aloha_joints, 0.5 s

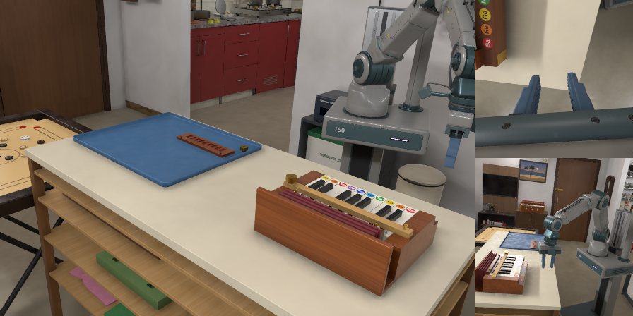R joints -40 41 -24 80 17 62 110, 598 252 164, 1 0 -100, -99 12 -1, 35. Torso joints 521. Base. Camera 1669 136 551, -86 -33 -39, -38 92 4
[-0.692, 0.717, -0.411, 1.391, 0.300, 1.087, 1.928, 0.32, 0.521, 0.000, 0.000, 0.000]

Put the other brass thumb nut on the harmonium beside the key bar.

[-0.685, 0.717, -0.410, 1.391, 0.301, 1.087, 1.922, 0.32, 0.521, 0.079, -0.008, -0.203]
